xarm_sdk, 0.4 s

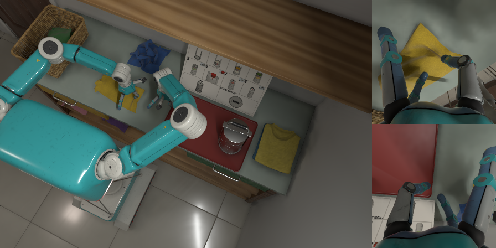R 429 -274 134, 0 -1 -100, 65 76 0, 24, tips 0 -19 123, 96 0 108, 0 19 123, -96 0 108. L 416 -62 46, 0 1 -100, -10 -100 0, 41, tips 0 27 123, 90 0 114, 0 -27 123, -96 0 108. Base. Camera -44 -583 1330, 31 14 -94, 40 -92 0
right.set_servo_cartesian([428.9, -273.8, 134.1, -179.9, 0.4, 139.2])
right.set_gripper_position(161)
right.move_thumb(0.0, -18.5, 123.2)
right.move_index(96.1, 0.0, 108.5)
right.move_middle(0.0, 18.7, 123.0)
right.move_ring(-96.0, 0.0, 108.5)
left.set_servo_cartesian([415.9, -61.6, 45.6, -179.7, 0.3, -5.5])
left.set_gripper_position(278)
left.move_thumb(0.0, 27.4, 123.0)
left.move_index(89.9, 0.0, 113.9)
left.move_middle(0.0, -27.3, 123.3)
left.move_ring(-96.3, 0.0, 108.2)
base.move(0.0, 0.0, 0.0)

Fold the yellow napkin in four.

right.set_servo_cartesian([429.0, -273.6, 134.1, -179.9, 0.4, 139.2])
right.set_gripper_position(160)
right.move_index(95.7, 0.0, 108.7)
right.move_middle(0.0, 19.0, 122.8)
right.move_ring(-96.3, 0.0, 108.2)
left.set_servo_cartesian([422.7, -18.0, 53.0, -180.0, 0.7, -6.0])
left.move_thumb(0.0, 27.2, 122.9)
left.move_index(93.6, 0.0, 110.6)
left.move_middle(0.0, -27.3, 123.2)
left.move_ring(-96.3, 0.0, 108.1)
